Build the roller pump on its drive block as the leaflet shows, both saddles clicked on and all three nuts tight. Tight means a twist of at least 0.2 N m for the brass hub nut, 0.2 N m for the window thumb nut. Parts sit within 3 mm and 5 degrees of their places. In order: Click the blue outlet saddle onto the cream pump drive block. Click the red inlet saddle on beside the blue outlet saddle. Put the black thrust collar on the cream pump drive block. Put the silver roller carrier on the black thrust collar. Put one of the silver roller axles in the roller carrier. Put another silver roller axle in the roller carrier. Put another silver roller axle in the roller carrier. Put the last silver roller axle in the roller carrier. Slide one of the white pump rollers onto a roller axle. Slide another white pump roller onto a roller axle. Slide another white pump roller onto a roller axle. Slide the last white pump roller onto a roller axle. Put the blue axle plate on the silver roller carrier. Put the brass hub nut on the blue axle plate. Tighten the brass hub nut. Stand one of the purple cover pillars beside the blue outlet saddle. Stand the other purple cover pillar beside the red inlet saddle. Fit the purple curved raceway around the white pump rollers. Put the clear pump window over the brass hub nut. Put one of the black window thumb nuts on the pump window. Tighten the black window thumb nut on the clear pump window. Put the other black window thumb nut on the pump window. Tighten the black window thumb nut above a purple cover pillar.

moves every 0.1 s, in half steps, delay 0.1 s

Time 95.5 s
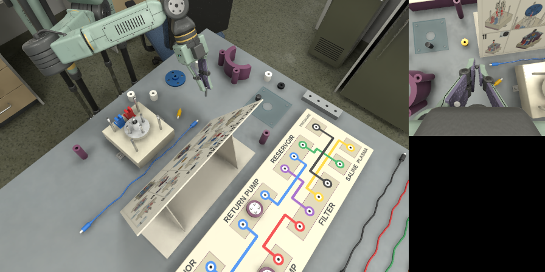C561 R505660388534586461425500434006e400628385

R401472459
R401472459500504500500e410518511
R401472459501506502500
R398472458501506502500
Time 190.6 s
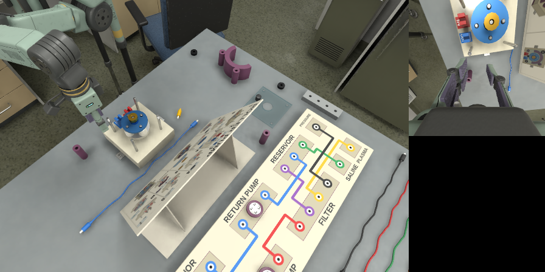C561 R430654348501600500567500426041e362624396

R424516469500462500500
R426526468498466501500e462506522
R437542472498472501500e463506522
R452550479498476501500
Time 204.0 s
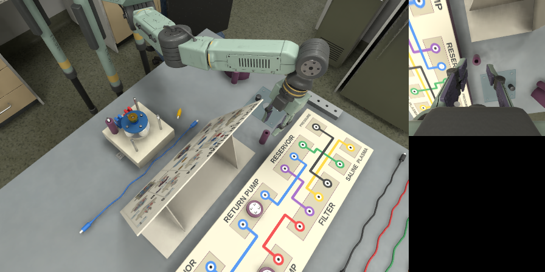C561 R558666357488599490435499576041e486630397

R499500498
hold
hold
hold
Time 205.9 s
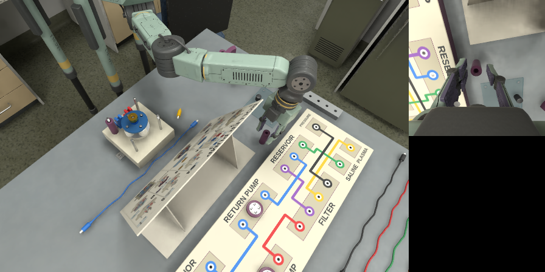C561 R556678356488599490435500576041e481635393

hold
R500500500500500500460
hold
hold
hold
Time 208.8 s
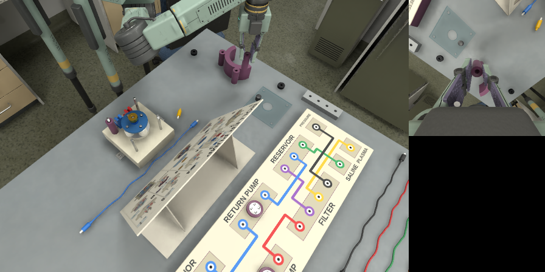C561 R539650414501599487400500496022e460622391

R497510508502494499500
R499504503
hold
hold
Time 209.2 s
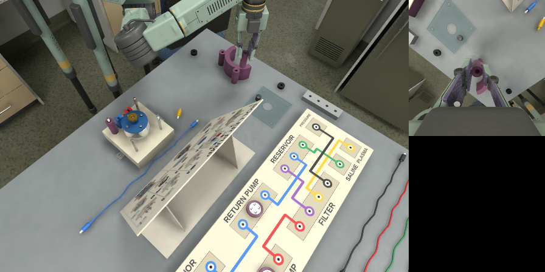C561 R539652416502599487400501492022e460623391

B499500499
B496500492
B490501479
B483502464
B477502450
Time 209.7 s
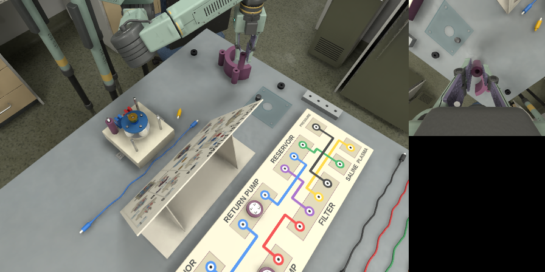C561 R535652412501599487400500495022e456623390

B472503440
B469504433
B468504430
B468504431
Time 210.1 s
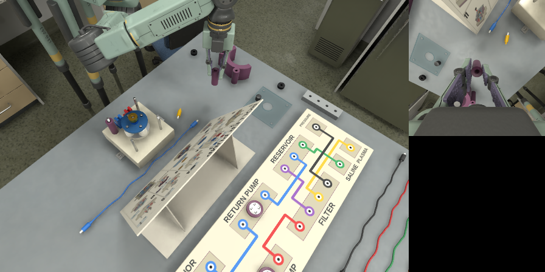C561 R510652393499599488401501512022e428623384

B470504435
B474503443
B479502454
B485501466
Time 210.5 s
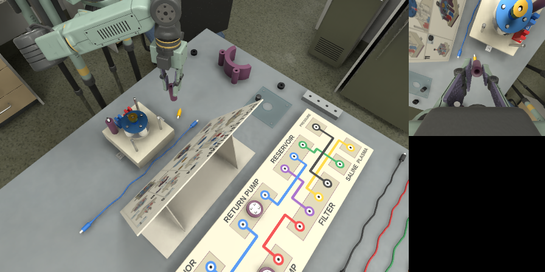C561 R478651378497599488405501531022e395623384

B492501482
hold
hold
hold
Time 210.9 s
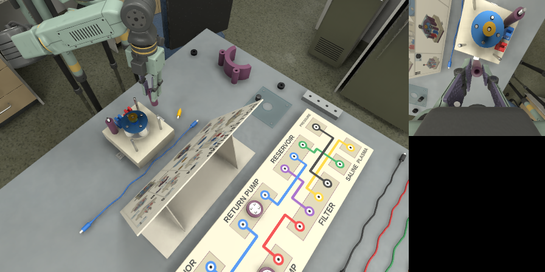C561 R466652374496599488407501537022e384623386

hold
hold
hold
R492494501500494500500e492492506
R484484502500486500500e479484513
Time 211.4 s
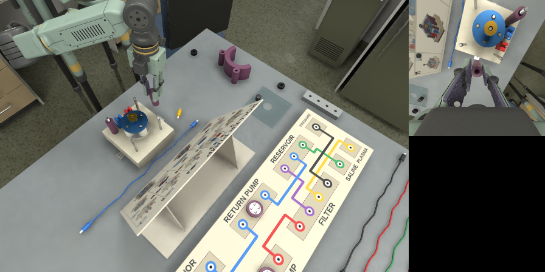C561 R467652374496599488407501537022e385623386

R471474503498476501500e468478522
R463466505498468501500e463486520
R458462504498466501500
R457462505498464501500
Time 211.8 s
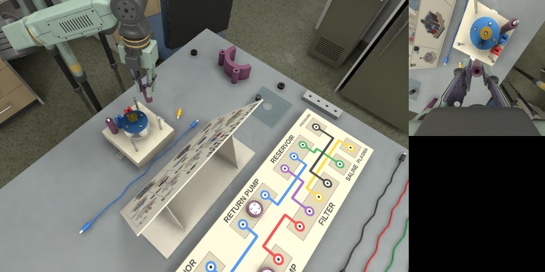C561 R461647374498599486402501521022e379620389

R459468506499466503500e465494519
R467476503497470503500e466480527
R477490503496480502500e473488520
R487504501500488500500e483504505
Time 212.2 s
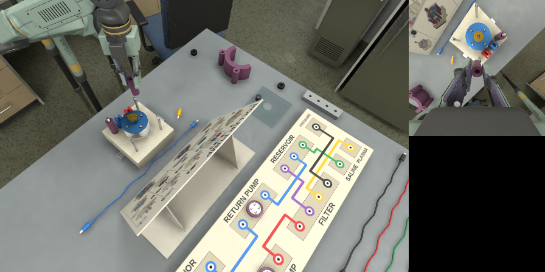C561 R453640375500599484400500497022e371619393

R494508500
hold
hold
hold
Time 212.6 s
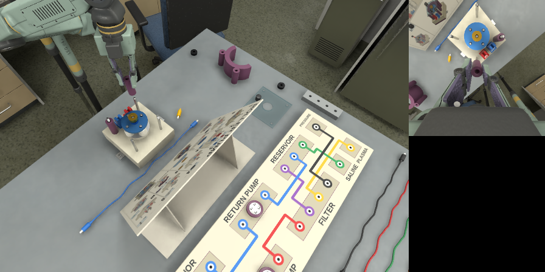C561 R451640376501599484400500491022e369619394

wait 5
R502500499
hold
R502500499
hold
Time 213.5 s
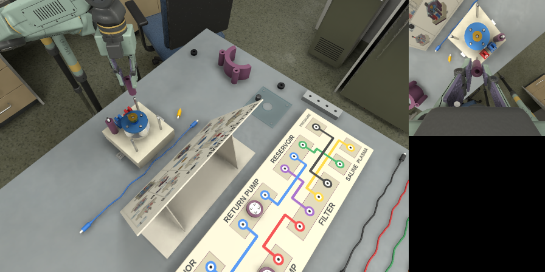C561 R451640375501599484400500491022e369619394

hold
R498514501
R498528501
R499532498
R500534500
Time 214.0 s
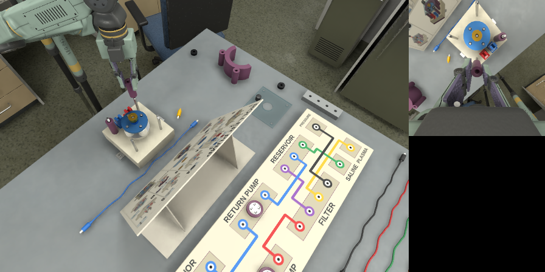C561 R451644375501599484400500491022e369621393

R500548500
R500566500
R500574500e480526499
R500570500e477500514
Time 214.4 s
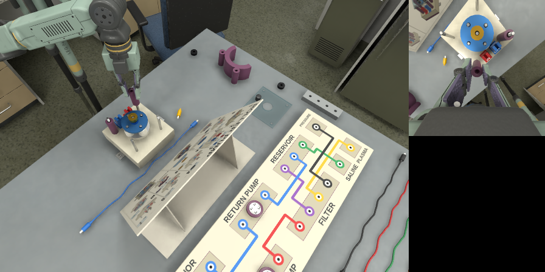C561 R451656375501599484400500491022e366626392

R500552500e484494513
R500532500e491504504
R500514500
hold
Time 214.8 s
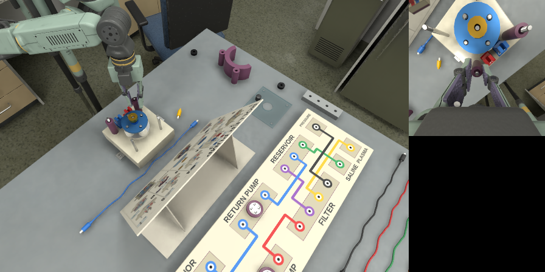C561 R451666375501599484400500491022e363627394

R500502500498500501500
hold
hold
R500502500500500500510
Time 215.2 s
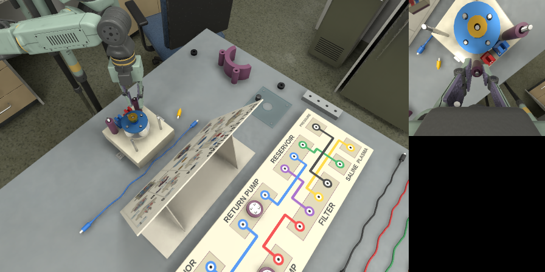C561 R451666375501599484400500492022e363627394

R500502500500500500508
hold
hold
hold
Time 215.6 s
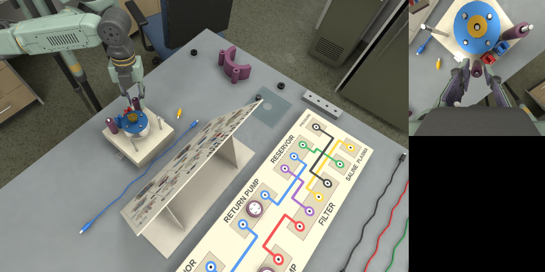C561 R451666375501599484400500492030e363627394

hold
R500480500
R503456501500498500500
R515430509501494502500
R534420519503488501500
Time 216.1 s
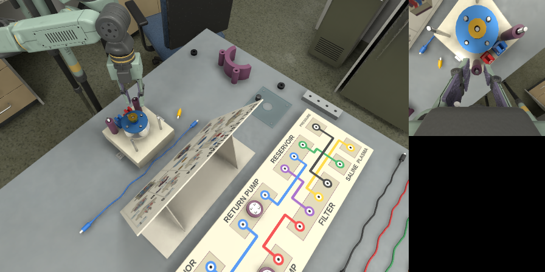C561 R451662376501599484400500491030e364625394

R561440533503476503500
R582474546504466505536
R596500554505462507500
R596512554505462507500
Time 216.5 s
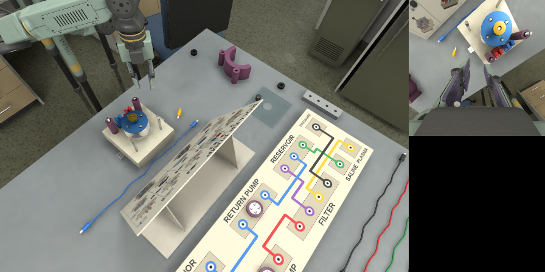C561 R463649382502599486403498475030e377618391

R596518554504462505500e594492481
R596520554503462503500
R594520554505462502500
R594520554505462502500
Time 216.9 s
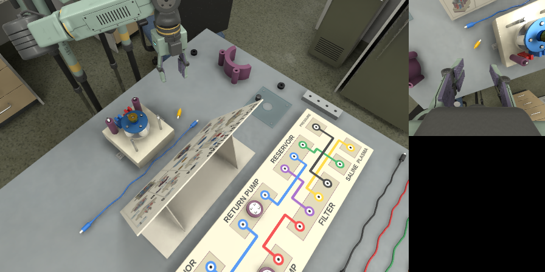C561 R483653393500599490414495449059e397617387

R593520552505462502500
R595520552505462502500
R596522554504462500500
R593522552504464500500
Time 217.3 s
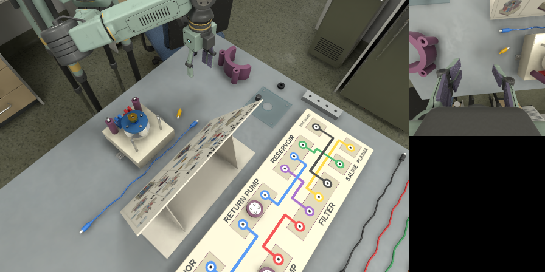C561 R504657405500600494432495427066e420619386

R593520552504462500500
R593520552506462500500
R589522548506464498500
R578524541504470498500
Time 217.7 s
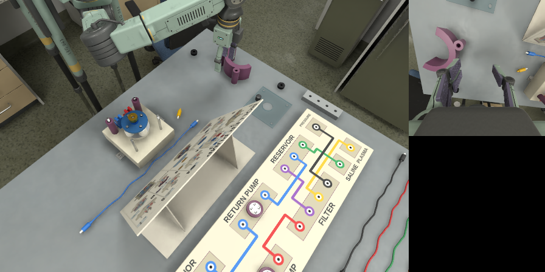C561 R524661417499600498455498411066e441623390

R553524530502478499500
R530524516502488499500
R510514502501496497500
hold
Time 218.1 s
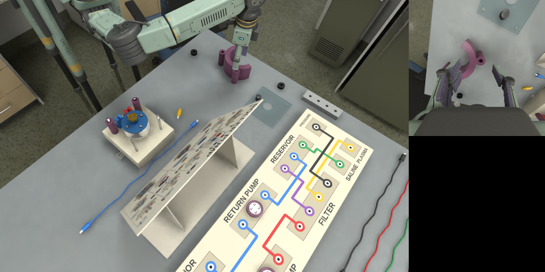C561 R536666423499600500471500404066e453627395

hold
hold
hold
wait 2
R500518500
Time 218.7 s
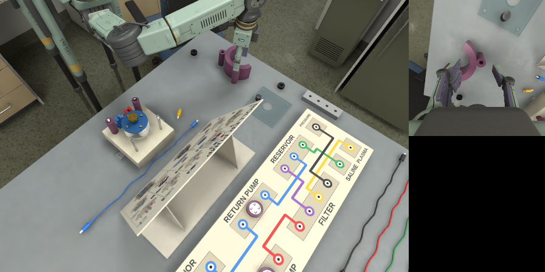C561 R536667423500600500471500404066e453628395

R500536500
R499542498
R500534500
R500520500e497502497
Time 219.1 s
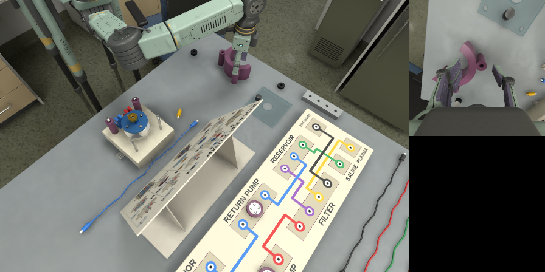C561 R536673423500600500471500404066e453630394

R500506500
hold
hold
R500500500500502500460
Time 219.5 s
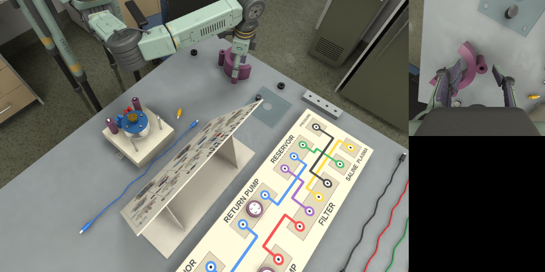C561 R536675423500600500471500404066e452631393

R500500500500502500460
R500500500500500500460
R500500500500500500460
R500500500500500500460
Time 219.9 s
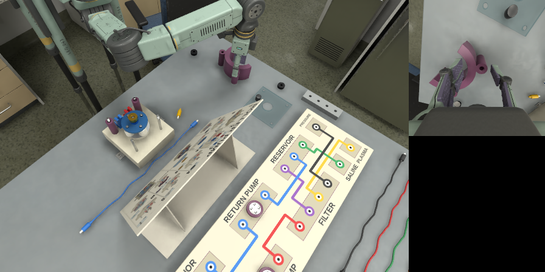C561 R536675423500600500470500404055e452631393

R500500500500500500460
R500500500500500500490
R500500500500500500490
R500500500500500500490
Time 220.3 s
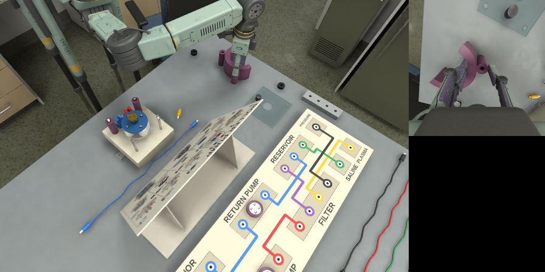C561 R536675423500600500470500404047e452631393

hold
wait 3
R500480500
R497458499500502500500
R493434494500514500500
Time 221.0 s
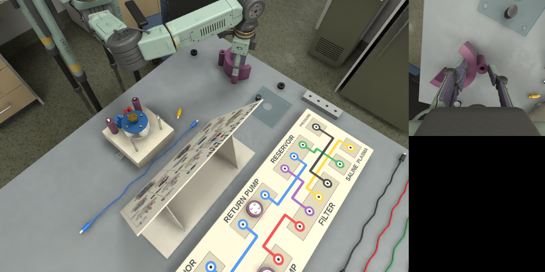C561 R536675423500600500470500404047e452630393

R486424486500526500500
R482440482500534500500
R479464481500538500500
R479482481503538501500
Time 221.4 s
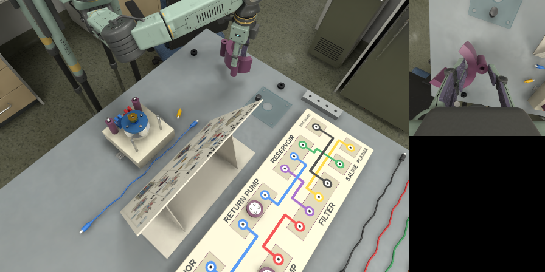C561 R533661421500600499455500411047e450623395

R479486481503538501500
R478490479500538500500
R478492479500540500500
R479492481503538501500
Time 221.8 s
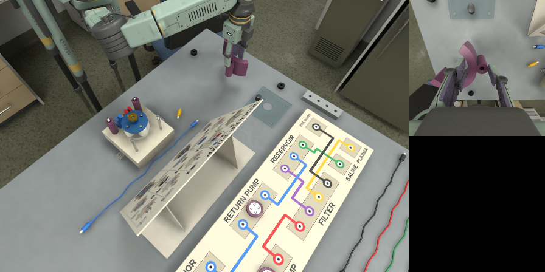C561 R529658416500600499432500427047e445620394

R479490481503538501500
R479490481500538500500
R477490481500538500500
R476490479502538499500
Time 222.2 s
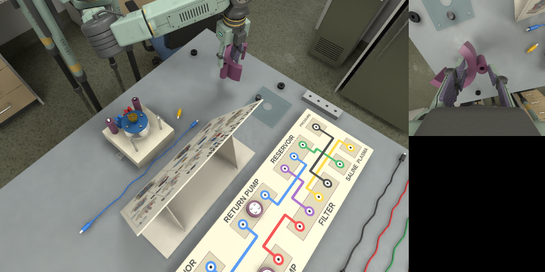C561 R524656412500600500414500450047e439618392

R478490479502540499500e479508487
R479490481502540499500e482510488
R479492481501538502500e480500493
R478490479500538500500
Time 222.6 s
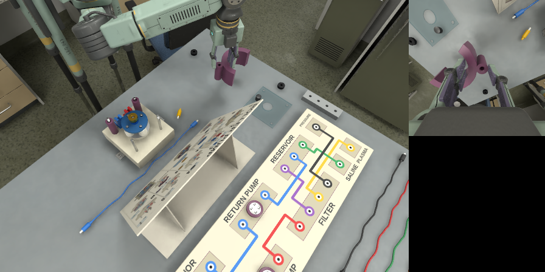C561 R520655408500600500403500477047e434618390

R479490481500538500500
R479490481502538499500
R479490481502538499500
R478490479500538500500e481506491
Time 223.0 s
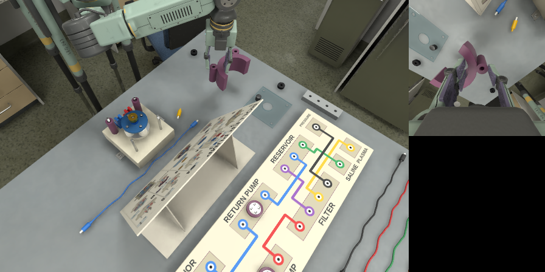C561 R515653403500600500400500505047e429616390

R478490479500540500500e485512489
R479492481500540500500e480504493
R479492481500538500500
R479490481500538500500
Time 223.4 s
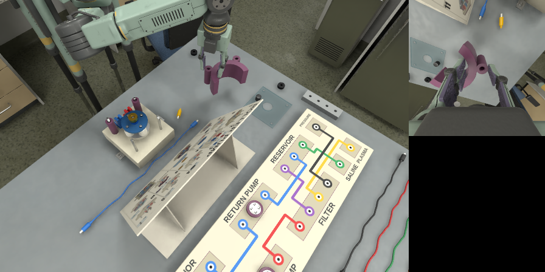C561 R511652399500600500406499534047e425616388

R478490479499538498500
R478490479499538498500e476494499
R479490481502538499500e484512492
R479490481502538499500e484512492
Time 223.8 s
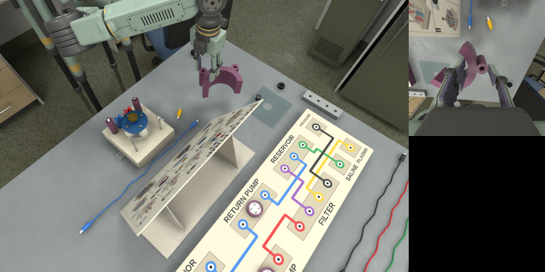C561 R506650395500600500419500559047e420614388

R479492481500538500500
R479490481500538500500
R479490481499540498500
R479490481499540498500
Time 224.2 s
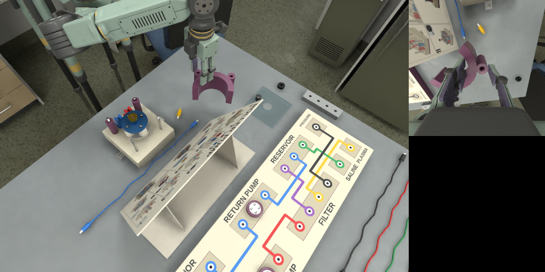C561 R501649390499600501439499579047e416615388

R478490479500538500500
R479490481500538500500e484506493
R479490481499538498500e485512491
R478492479499538498500e483504496
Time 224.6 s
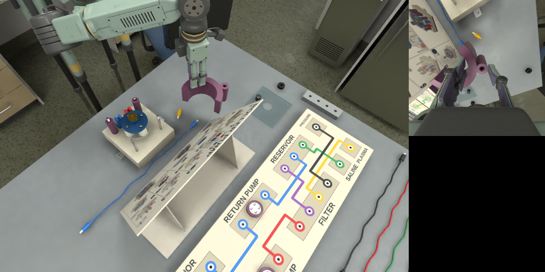C561 R497647386500600501465499594047e411614388

R478492479500538500500
R479490481498538501500
R479490481498538501500
R478490479500540500500e482494503
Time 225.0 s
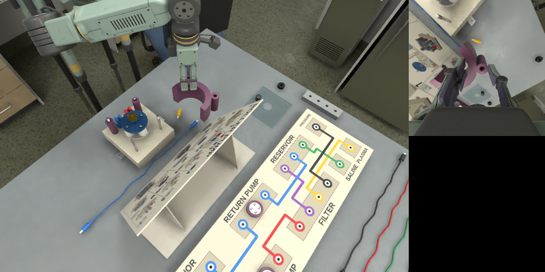C561 R493645382500600500492500600047e407613388

R479490481499538498500e486510493
R479490481499538498500e485510495
R479490481500538500500
R479490481498538501500
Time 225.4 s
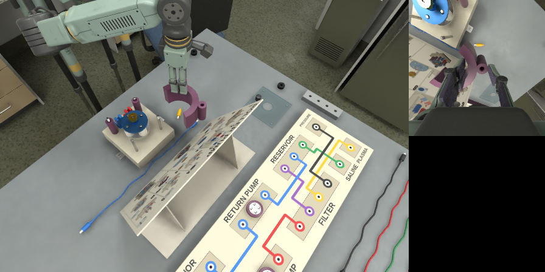C561 R488644377500600500521500598047e404614388

R479490481498538501500
R479490481498538501500
R478490479499538498500
R478490479499540498500e485508495
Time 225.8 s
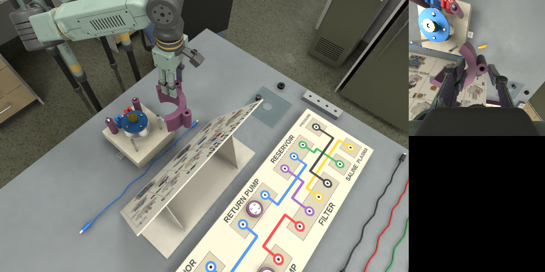C561 R483642373499600500548500588047e400611390

R478490479498540501500e490514491
R479492481498538501500
R479492481498538501500
R479490481500538500500
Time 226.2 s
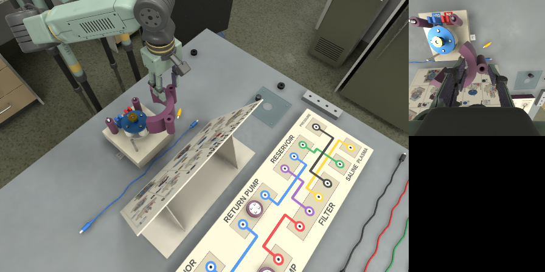C561 R479641369500600500571500570047e397612389

R479490481500538500500
R479490481498538501500
R479490481498538501500
R479490481498538501500e492506497
